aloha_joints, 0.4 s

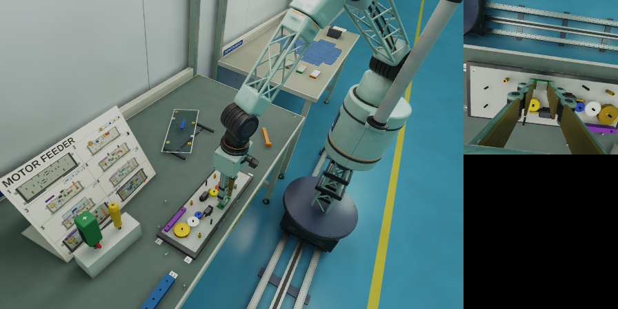R joints -66 54 95 0 31 -114, 370 763 871, 0 0 -100, 0 100 0, 32. Torso joints 219. Base. Camera 113 1393 1705, 28 -68 -68, -86 -49 13
[-1.152, 0.948, 1.655, -0.004, 0.535, -1.985, 0.18, 0.219, 0.000, 0.000, 0.000]

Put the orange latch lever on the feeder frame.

[-1.096, 0.866, 1.850, 0.002, 0.428, -1.863, 0.16, 0.219, 0.000, 0.000, 0.000]
